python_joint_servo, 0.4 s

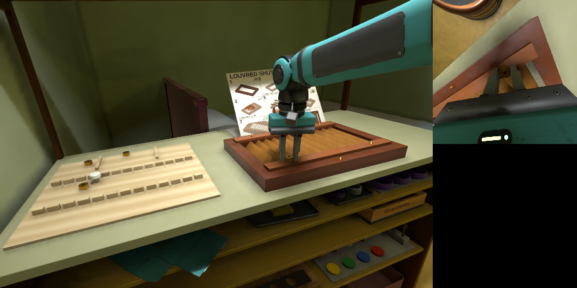R joints -13 -11 114 0 76 20, 527 112 66, 0 1 -100, 12 99 1, 24. Base. Camera -43 322 346, 93 -2 -37, -4 -100 -7
arm.servo_j([-0.233, -0.190, 1.992, 0.006, 1.335, 0.349])
arm.gripper.move(0.024)
base.move(0.000, 0.000, 0.000)

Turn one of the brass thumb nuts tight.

arm.servo_j([-0.237, -0.189, 1.992, -0.002, 1.337, 1.403])
arm.gripper.move(0.021)
